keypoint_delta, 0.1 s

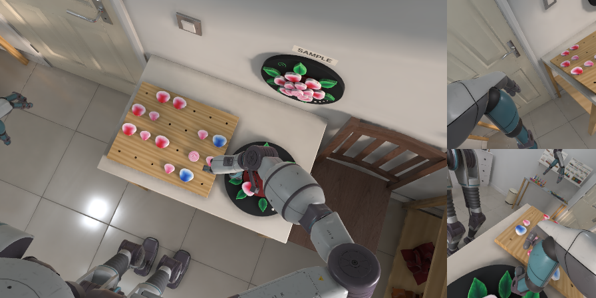R 4 1346 220, -2 100 -8, -98 0 20, 29, tips 24 24 133, 25 92 135, 9 54 92. L -702 1177 370, 0 100 1, -36 1 -93, 119, tips 22 14 152, 30 -130 154, 6 -130 154. Base. Camera 1412, 0 97 23, 100 0 0

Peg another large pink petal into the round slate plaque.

R458499519496501494495499520t500500500m500500500 L500500500 B500500500
